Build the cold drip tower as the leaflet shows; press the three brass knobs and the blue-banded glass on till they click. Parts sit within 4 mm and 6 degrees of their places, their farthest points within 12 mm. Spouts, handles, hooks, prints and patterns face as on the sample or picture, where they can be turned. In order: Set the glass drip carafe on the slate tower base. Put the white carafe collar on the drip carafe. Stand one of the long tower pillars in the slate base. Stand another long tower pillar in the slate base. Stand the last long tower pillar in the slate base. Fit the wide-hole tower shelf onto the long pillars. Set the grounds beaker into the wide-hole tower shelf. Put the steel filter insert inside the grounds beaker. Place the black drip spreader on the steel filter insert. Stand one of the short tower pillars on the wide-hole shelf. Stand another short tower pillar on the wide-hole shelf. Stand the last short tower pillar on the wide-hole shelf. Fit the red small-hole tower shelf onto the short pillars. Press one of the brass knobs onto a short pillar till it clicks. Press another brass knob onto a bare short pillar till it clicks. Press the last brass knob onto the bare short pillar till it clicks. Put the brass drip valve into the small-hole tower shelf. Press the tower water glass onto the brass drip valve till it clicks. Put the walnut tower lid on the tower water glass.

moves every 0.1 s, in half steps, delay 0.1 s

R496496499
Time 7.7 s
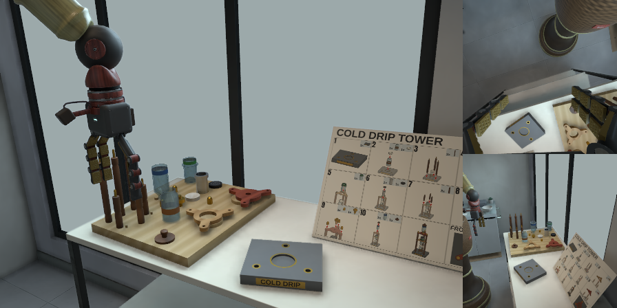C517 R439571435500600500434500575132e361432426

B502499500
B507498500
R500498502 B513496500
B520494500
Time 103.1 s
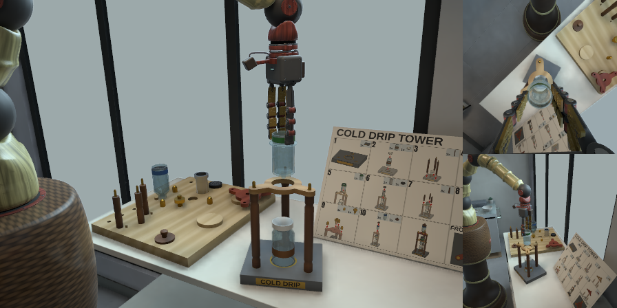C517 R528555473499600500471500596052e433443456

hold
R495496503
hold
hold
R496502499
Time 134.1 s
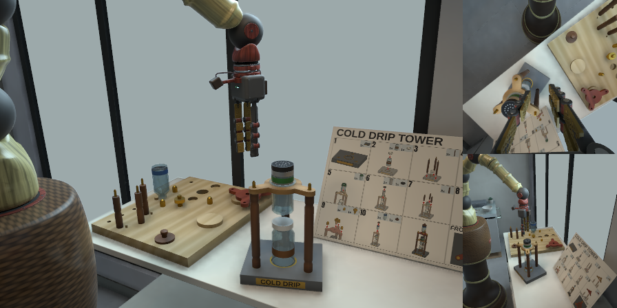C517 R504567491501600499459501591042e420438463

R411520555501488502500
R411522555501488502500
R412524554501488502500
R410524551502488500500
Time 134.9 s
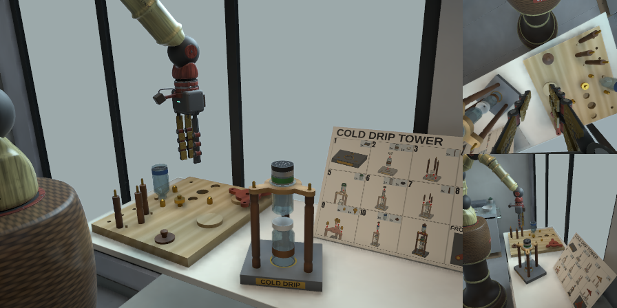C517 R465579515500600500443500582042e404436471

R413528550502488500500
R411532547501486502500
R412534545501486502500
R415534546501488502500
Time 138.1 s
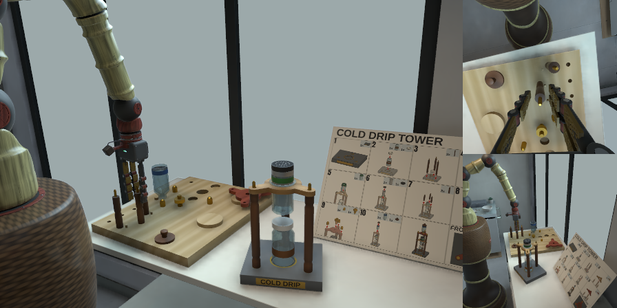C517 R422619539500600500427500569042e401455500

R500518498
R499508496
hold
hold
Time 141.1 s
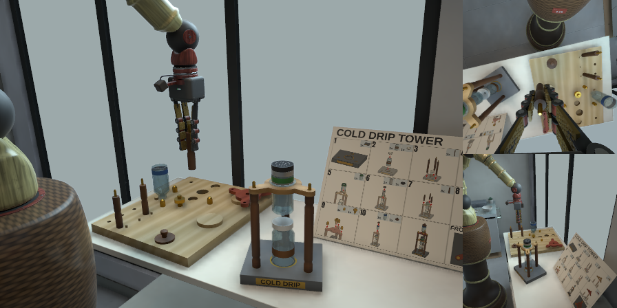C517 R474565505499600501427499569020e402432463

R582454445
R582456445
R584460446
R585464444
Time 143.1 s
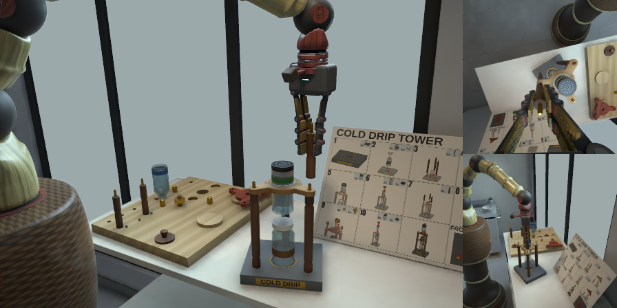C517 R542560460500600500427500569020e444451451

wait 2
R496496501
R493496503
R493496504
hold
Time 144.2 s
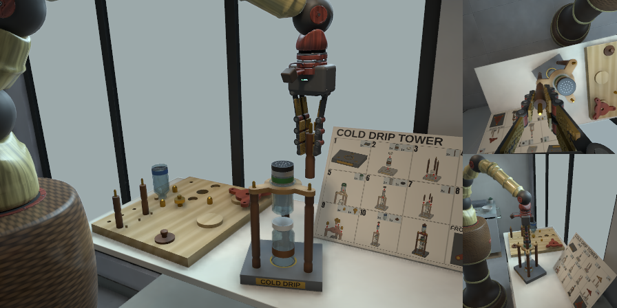C517 R542560461500600500427500569020e444451452

R494510499
R496512499
R496514499
R496514499
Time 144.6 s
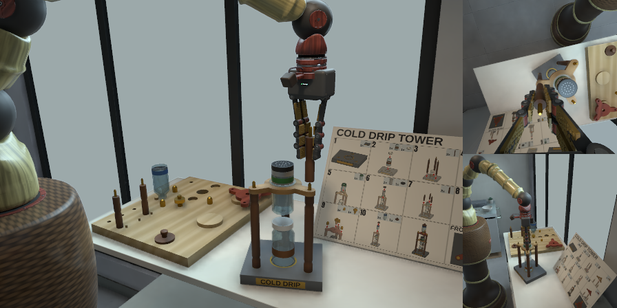C517 R541563461500600500427500569020e445452452

R496512501
R496512501
R496516501
R496520501
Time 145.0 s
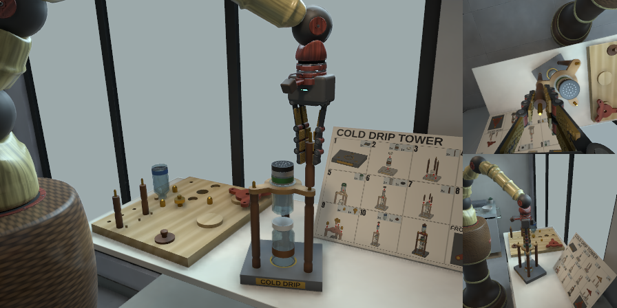C517 R541566461501600500427500569020e446453452

R496520501
R494518501
R494514501
hold
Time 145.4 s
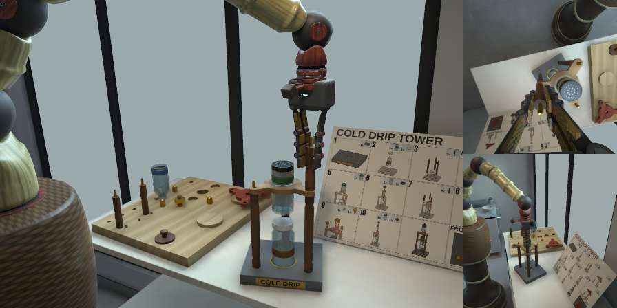C517 R541568461500600500427500569020e446453452

R494506501
R494500501
R494496501
hold
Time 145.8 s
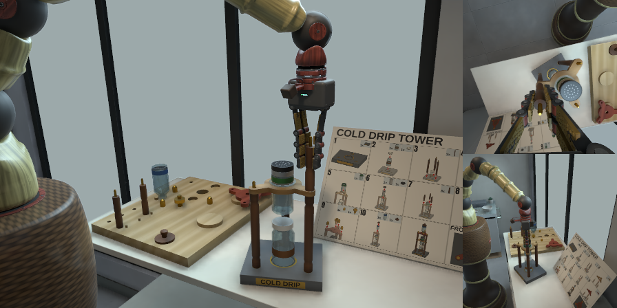C517 R541568461500600500427500569020e446453452

hold
hold
R496496499500498500516
hold
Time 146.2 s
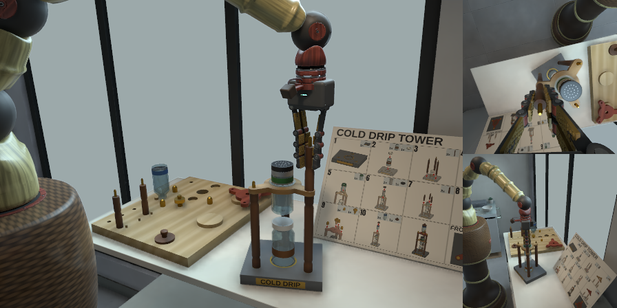C517 R541568461500600500427500569020e446453452

hold
hold
hold
hold
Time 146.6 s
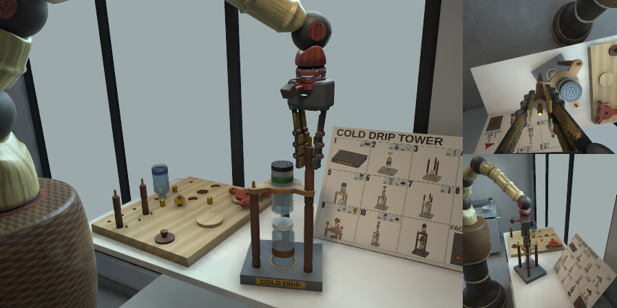C517 R541568461500600500427500568029e446453452

hold
R496494501
R496492501
R496480501
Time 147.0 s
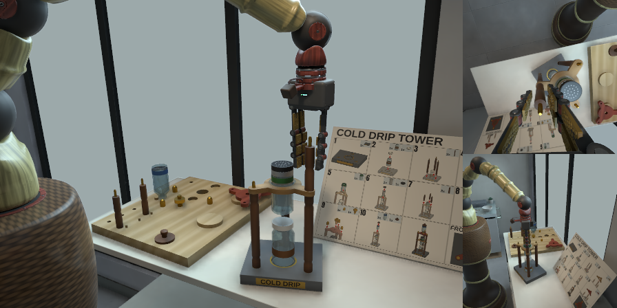C517 R541568461500600500427500568036e446453452

R496464499
R498444500
R496430499
R493424503
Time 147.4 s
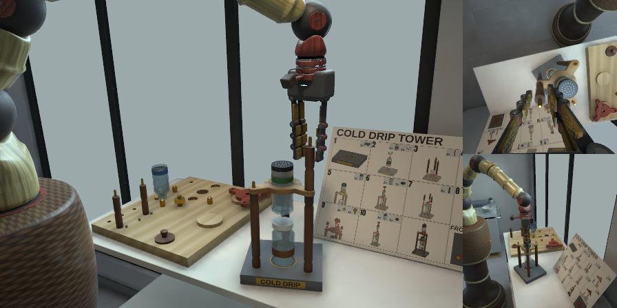C517 R541559461501600500427500568036e443449451

R488426507500500500506
R478444515
R465464527
R446488539
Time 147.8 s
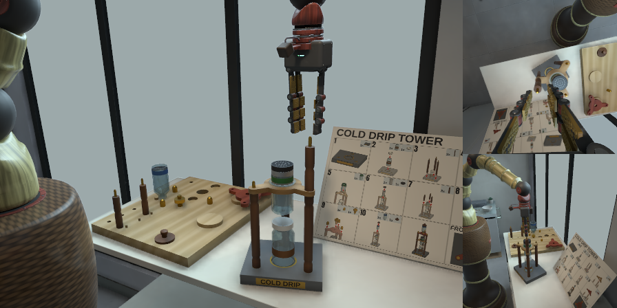C517 R538546463501600500427500568037e436444452

R433502548
R421514558
R416522563
R416526563
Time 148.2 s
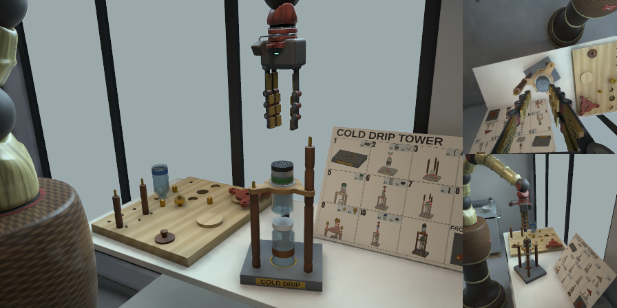C517 R523548475501600500427501568042e425438456

R416528563
R414528562
R413528564
R415530565
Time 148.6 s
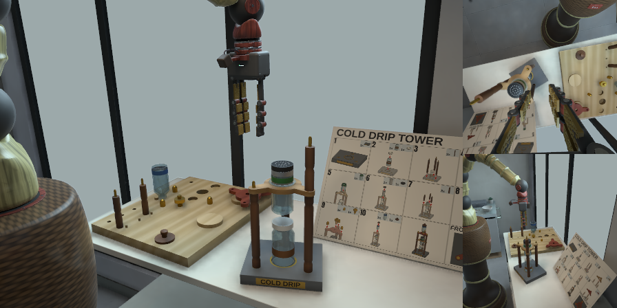C517 R505555489501600500427501568042e416435460

R417532565501502502500
R416532563
R418532563
R418534561
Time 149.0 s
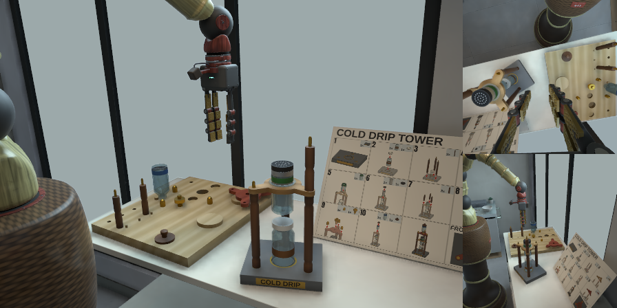C517 R488563503501600500427501569042e409434465

R418534561
R418534561
R418536561
R420536564
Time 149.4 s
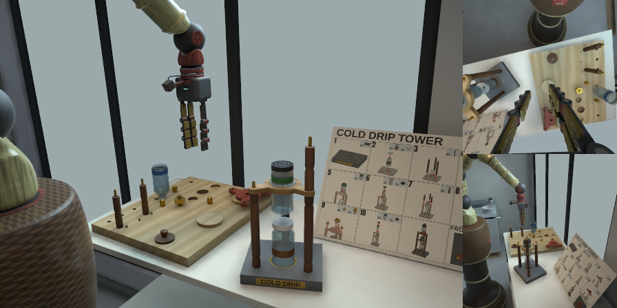C517 R470571517501600500427501569042e404435470

R420536562
R420536562
R421538560
R421540560
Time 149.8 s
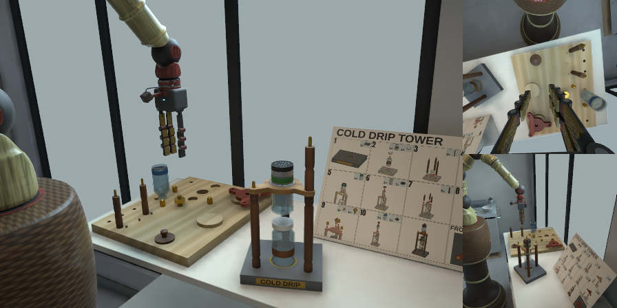C517 R452580532501600499427501569042e400437478

R423540560
R423540560
R425542559
R435542551
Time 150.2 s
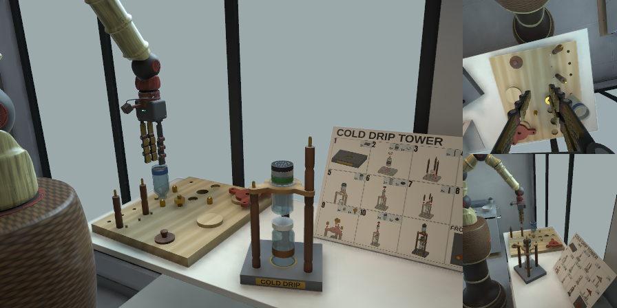C517 R435589546501600499427501569042e397441489

R447540543
R460534532
R473526520
R488516509
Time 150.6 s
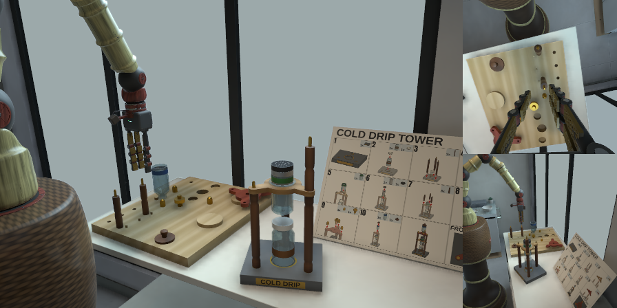C517 R424598555501600499427501569042e395446497

R496506501
R499500498
hold
R500498498
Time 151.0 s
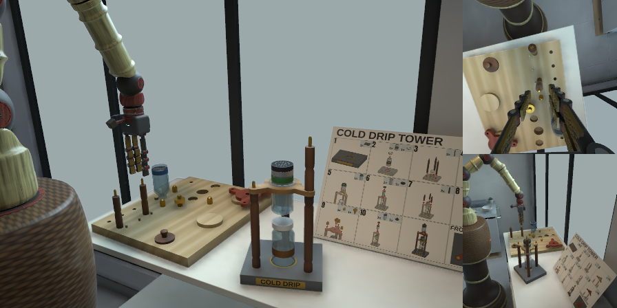C517 R423600556500600500427500569042e396447498

hold
hold
hold
hold
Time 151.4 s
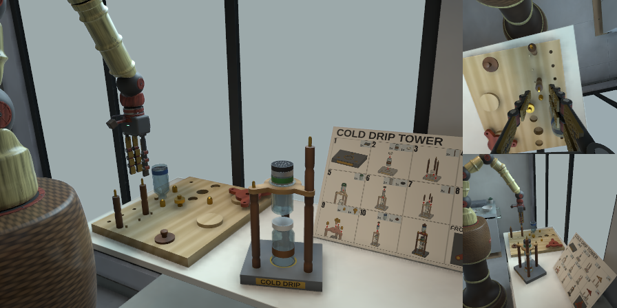C517 R423600556500600500427500569042e396447498

hold
R501496494
hold
R501498494
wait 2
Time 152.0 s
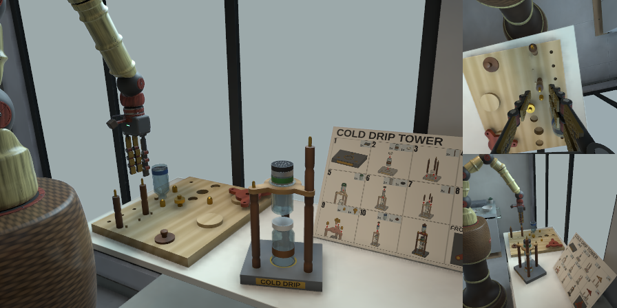C517 R423600555500600500427500569042e396447498

hold
R500504498
R500512498
R501528496
R500544498
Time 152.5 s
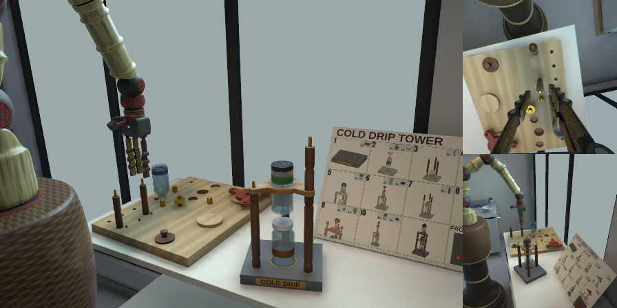C517 R423603555500600500427500569042e397449500

R499556498
R499560498
R499554496
R499542496500500500471
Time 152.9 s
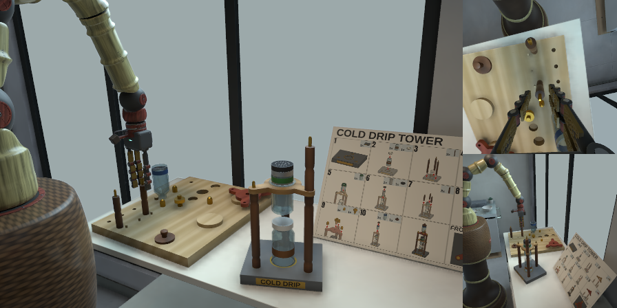C517 R423616555500600500427500569042e400457507

R500526498
R501516496
R501506496
hold
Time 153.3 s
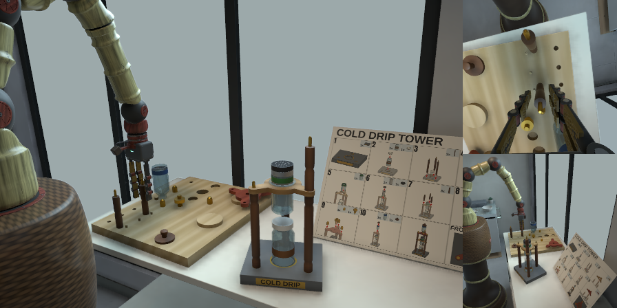C517 R423622555500600500427500569037e402461510

hold
R499496498502500500484
hold
hold
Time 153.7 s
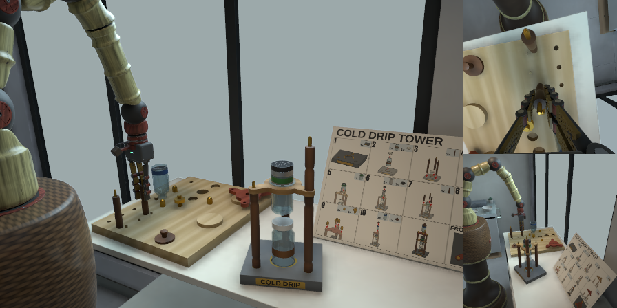C517 R423622555500600500427499569020e402460510

hold
hold
hold
R500494498
R501490496
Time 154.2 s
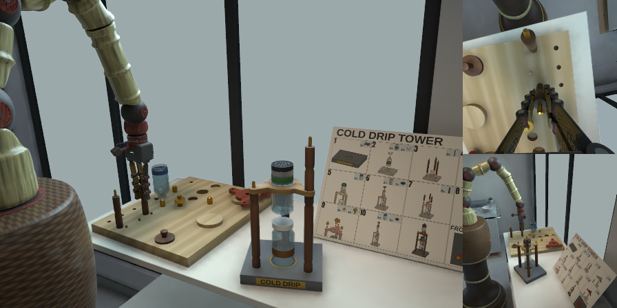C517 R423622555500600500427499569020e402460510

R503482495
R508472492
R520462486
R534456479
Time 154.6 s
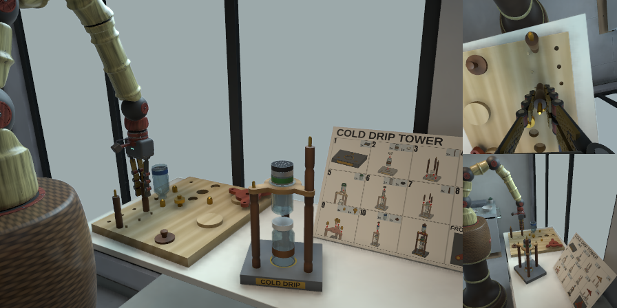C517 R426616553500600501427499569020e402457506

R550450470
R564448461498500500500
R572448455
R577450452
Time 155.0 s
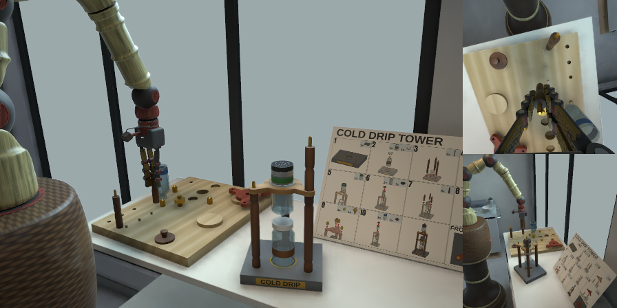C517 R438607546499600501427499569020e406450497

R581450453
R581450451
R581450451
R583450453
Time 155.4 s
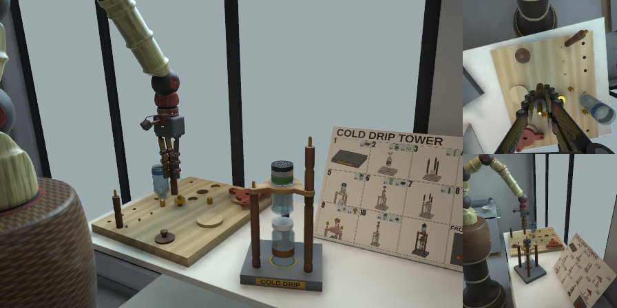C517 R456596536499600501427499569020e411446487

R581452451
R583452451
R581454451
R581454451
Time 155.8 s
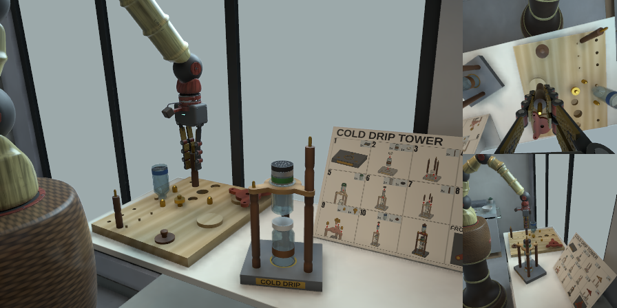C517 R476585524499600501427499569020e415443479

R581454451
R583454451
R583452451
R581452451
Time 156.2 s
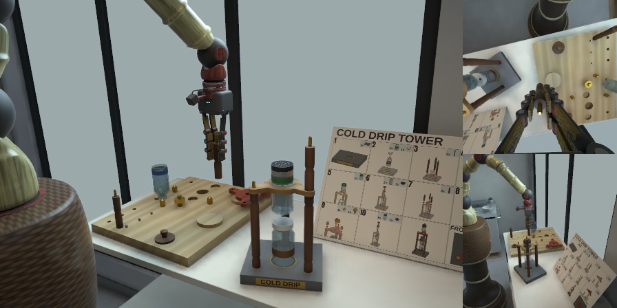C517 R492577515499600500427499569020e421442473

R581454451
R581454453
R581456453
R581456453
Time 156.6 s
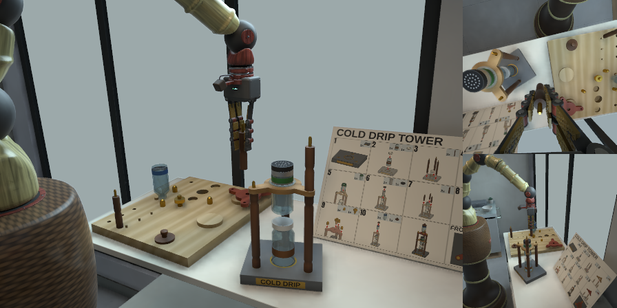C517 R510567505499600500427499569020e428443469

R576460454
R572464455
R560472461
R550482470
